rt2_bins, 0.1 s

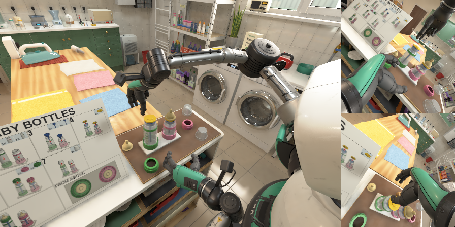R 572 -80 1071, 0 1 -100, 97 -24 0, 46, tips 14 16 124, 24 77 126, 6 77 125, -10 40 66, -21 39 60. L 365 -85 957, 60 -73 -34, -77 -63 0, 70, tips 15 -4 125, 24 -89 126, 6 -90 126, -10 -40 66, -21 -39 60. Base. Camera 198 234 1420, 46 -64 -61, -78 -62 6

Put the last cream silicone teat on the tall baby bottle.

0 133 138 117 128 127 122 131 128 128 128 128 128 128 128 128 128 128 128 128 128 128 128 128 128 128 128 128 128 68 128 128 128 128 128 128 128 128 128 128 128 128 128 128 128 128 128 128
